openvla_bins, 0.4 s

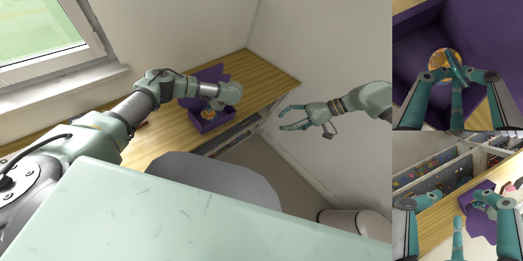R 393 -30 579, -56 31 77, -78 -51 -37, 62, tips 0 -39 147, 34 20 146, -34 19 146. L 80 -140 752, -27 4 96, -43 -90 -8, 7, tips 0 14 146, 8 -6 144, -7 -6 145. Base. Head 15 59. Camera 663, 0 -51 -86

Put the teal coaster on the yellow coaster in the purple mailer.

128 128 128 128 128 128 112 128 128 128 128 128 128 128 128 128 133 139 132 120 132 125 138 128 149 128 147 117 129 110 117 129 128 128 128 128 128
